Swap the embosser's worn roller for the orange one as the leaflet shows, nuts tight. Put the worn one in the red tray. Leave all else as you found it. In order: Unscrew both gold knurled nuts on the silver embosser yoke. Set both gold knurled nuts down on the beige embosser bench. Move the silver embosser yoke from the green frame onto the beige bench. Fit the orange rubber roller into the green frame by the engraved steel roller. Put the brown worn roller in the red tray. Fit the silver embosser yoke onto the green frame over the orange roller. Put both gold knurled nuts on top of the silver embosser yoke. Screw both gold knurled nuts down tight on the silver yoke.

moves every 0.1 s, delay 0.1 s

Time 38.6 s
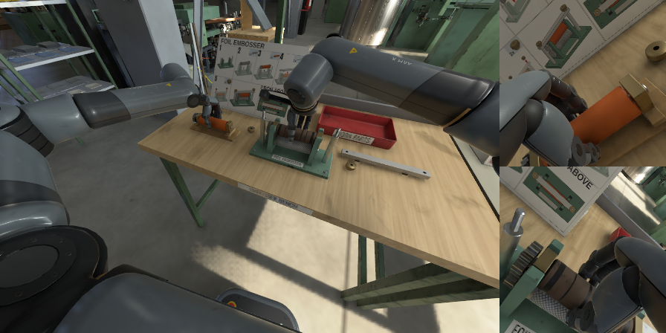C548 R534584362500600500540500592032t516523624i526572624m506572625r485572621e595536283 L462597398500600500457500410032t516479623i526431625m506431624r485430621e398544303

R500484499 L500495499
R500477499 L500491499
R500471499 L501482499
R500469499 L504471497
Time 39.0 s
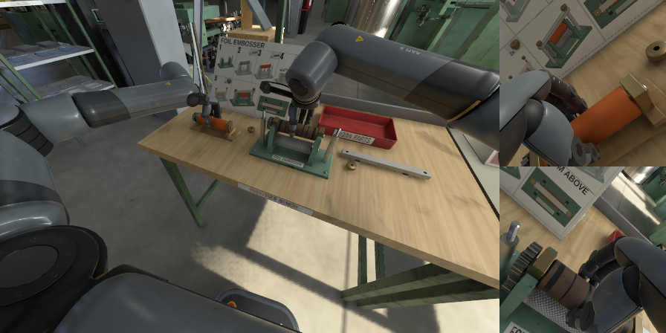C548 R534579362500600499540501592032t516523624i526572624m506572625r485572621e594535282 L462596398500600499457500410032t516479623i526431625m506431625r485430621e398544303

R501468498 L508460494t504465488i498520494m500512496
R502467499 L512451492
R509468502501501500500 L517445491r500504499
R519471506 L519445490t504466489e510484506
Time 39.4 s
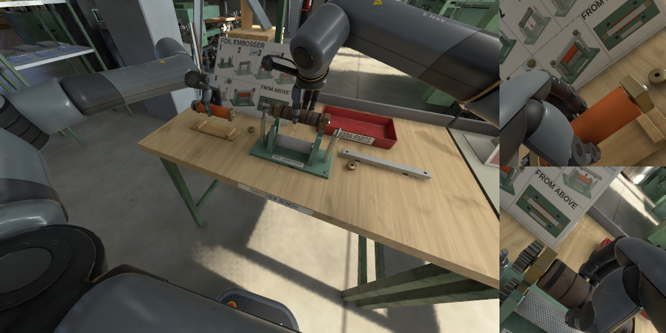C548 R535566362500600500540500591032t517523624i526572624m506571625r485572621e593530281 L465580397501600500457500410032t517479623i526431625m506431625r485430621e398540303

R533478512 L522449488i499519494e511484506
R542486517502500500500 L525454486t504467489
R548493520503500499500 L532467483
R548498522 L539479479
